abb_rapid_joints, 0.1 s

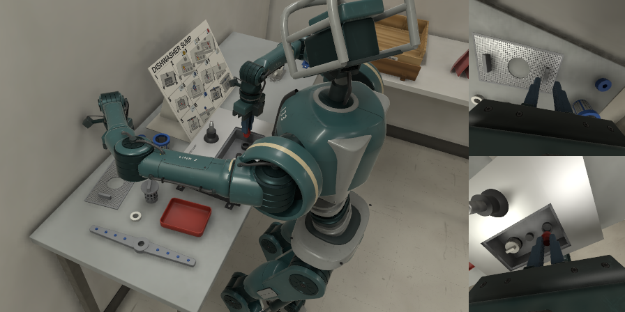R joints 82 43 -84 132 -94 94 -87, 316 -129 118, -1 0 -100, -9 -100 0, 13. L joints 87 22 -99 58 -87 80 -126, 594 169 59, 0 -1 -100, 31 -95 0, 26. Torso joints 412. Base. Camera -138 725 913, 36 -62 -69, -84 -55 6
T_ROB_R: MoveAbsJ [81.9,43.4,-84.0,131.9,-93.7,94.1,-86.7], vmax, fine, tool0;
T_ROB_R: g_MoveTo 12.5;
T_ROB_L: MoveAbsJ [87.1,22.2,-99.1,58.4,-86.6,79.8,-125.6], vmax, fine, tool0;
T_ROB_L: g_MoveTo 25.7;
Set_torso [412.0];
Set_base [0.0,0.0,0.0];

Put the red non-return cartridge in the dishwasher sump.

T_ROB_R: g_MoveTo 0.0;
T_ROB_L: MoveAbsJ [86.6,22.1,-99.3,58.2,-86.9,79.2,-125.6], vmax, fine, tool0;
Set_base [-0.1,0.0,0.0];
